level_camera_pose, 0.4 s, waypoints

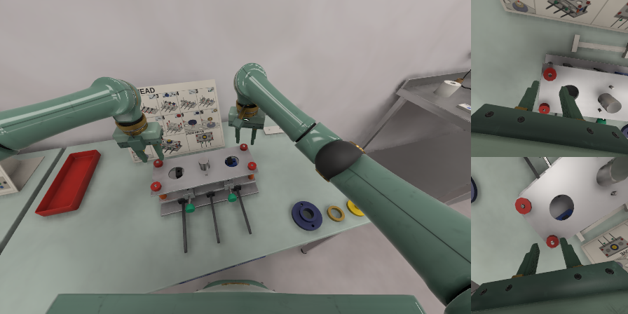R 35 389 422, -1 100 0, -99 -1 14, 42. L -271 389 339, -1 100 0, 98 1 18, 42. Base. Head 0 49. Camera 552, 0 75 66, 100 0 0
R509597355499600500401499514042 L432597335499600500598501518042 B500500500 E500500

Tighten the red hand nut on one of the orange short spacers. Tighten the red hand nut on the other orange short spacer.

R510597353500600500411500455042 L433597332499600499572501569042
